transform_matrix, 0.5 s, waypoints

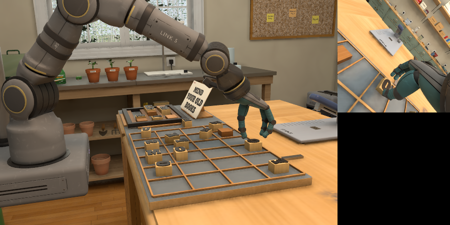R 587 -131 60, 0 0 -100, 100 -1 0, 38, tips 12 14 105, 18 64 105, 3 65 106. Base. Camera 224 -803 297, 21 95 -23, 97 -23 -4
matrix: 0.011 1.000 -0.002 0.587 1.000 -0.011 -0.001 -0.131 -0.001 -0.002 -1.000 0.060; gripper: 0.038; thumb: 0.012 0.014 0.105; index: 0.018 0.064 0.105; middle: 0.003 0.065 0.106
base: 0.000 0.000 0.000

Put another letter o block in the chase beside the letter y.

matrix: 0.012 1.000 -0.001 0.586 1.000 -0.012 -0.003 -0.130 -0.003 -0.001 -1.000 0.048; gripper: 0.041; thumb: 0.012 0.012 0.105; index: 0.018 0.066 0.105; middle: 0.003 0.067 0.106
